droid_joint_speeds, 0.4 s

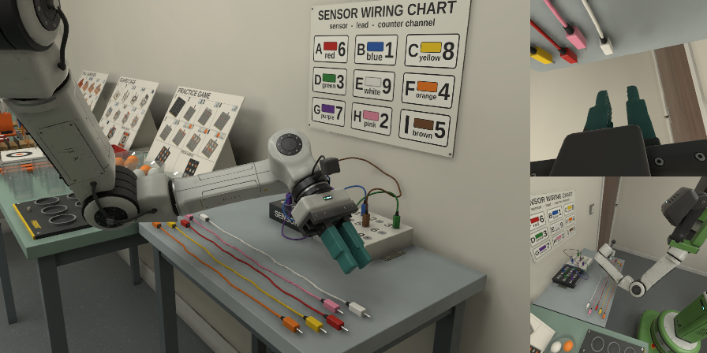R joints -56 30 76 94 -76 -77 -116, 759 -187 83, 4 -78 -62, 100 5 0, 21. Torso joints 483. Base. Camera 288 -680 418, 50 82 -28, 85 -52 0

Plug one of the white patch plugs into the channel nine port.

[-0.28, -0.27, 0.15, -0.09, 0.00, 0.08, 0.29, 0.78, -0.001, 0.000, 0.000, 0.000]
